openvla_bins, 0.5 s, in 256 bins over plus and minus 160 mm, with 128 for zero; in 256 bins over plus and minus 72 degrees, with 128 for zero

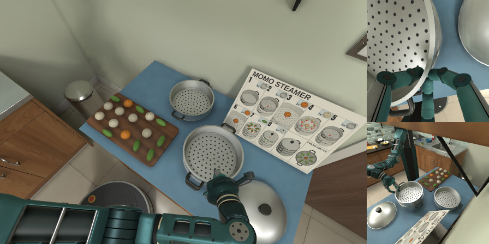R 114 225 590, 0 20 98, 3 98 -20, 6, tips 0 -16 152, 8 5 151, -8 5 151. Base. Camera 739, 1 -49 -87

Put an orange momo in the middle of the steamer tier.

128 128 128 128 128 128 55 128 122 129 137 134 129 119 133 130 128 128 128
